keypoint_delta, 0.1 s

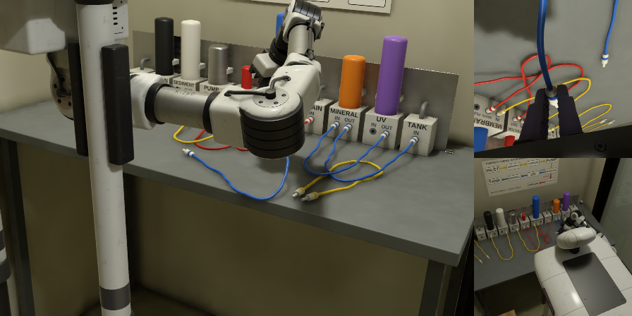R 67 329 1230, -30 87 40, -80 0 -61, 12. Base. Camera 479, 1 36 93, 100 -4 0

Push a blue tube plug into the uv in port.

R548499477514502501529502522 B500500500
